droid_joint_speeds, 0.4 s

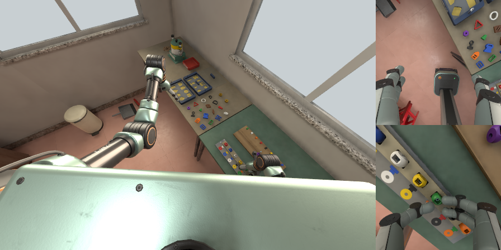R joints -28 24 101 23 -72 98, 255 -358 31, 0 0 -100, -5 -100 0, 12, tips 0 -16 130, 12 14 130, -12 14 130. L joints 38 -9 70 -8 -108 93, 598 165 261, 0 0 -100, 0 -100 0, 126, tips 0 75 145, 12 -74 147, -12 -74 147. Torso joints 890. Base. Camera 117 2 853, 47 2 -88, 5 -100 0

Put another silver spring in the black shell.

[-0.01, 0.17, 0.03, 0.15, -0.01, 0.05, 0.90, 0.000, 0.000, 0.000, 0.000, 0.000, 0.000, 0.000, 0.000, 0.000, 0.00, 0.00, 0.00, 0.00, 0.00, 0.00, 0.00, 0.000, 0.000, 0.000, 0.000, 0.000, 0.000, 0.000, 0.000, 0.000, 0.000, 0.000, 0.000, 0.000]
